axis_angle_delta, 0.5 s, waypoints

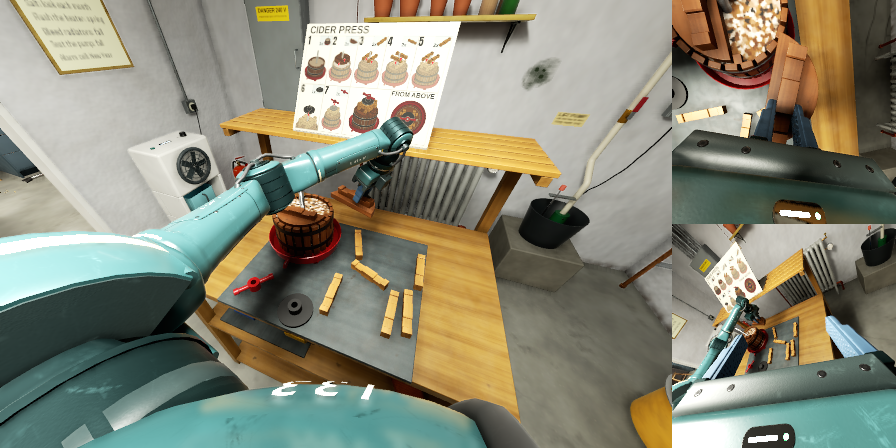R 236 -302 524, 82 46 -33, 32 -86 -39, 110. L 614 275 218, 7 37 -93, 98 -21 -1, 23. Base. Head 32 40. Camera 102 44 583, 65 40 -65, 53 -85 0

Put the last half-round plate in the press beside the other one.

right position: 0.0 0.0 0.0
left position: -3.2 11.7 0.0; rotation: 0.03 -0.02 1.00 19.9; gripper: 0.0
